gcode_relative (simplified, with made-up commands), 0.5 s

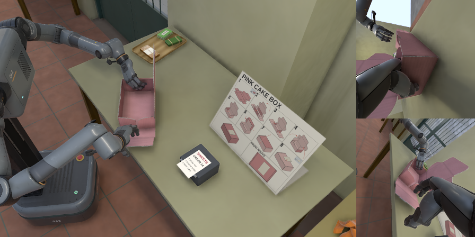R 530 -260 113, 24 11 -96, 13 98 15, 70, tips 17 4 124, 27 90 125, 6 90 124, -16 90 121. L 583 152 40, 67 -3 -74, 5 100 0, 4, tips 15 -45 121, 25 -65 123, 6 -66 123, -14 -66 120. Base. Camera 655 -960 1107, 7 63 -77, 99 -10 0

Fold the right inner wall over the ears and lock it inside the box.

T1 G91 G1 X3.7 Y-49.5 Z-41.1 A7.7 B10.6 C-4.2 S70.0
T2 G91 G1 X0.0 Y0.0 Z0.0 A0.0 B0.0 C0.0 S0.0
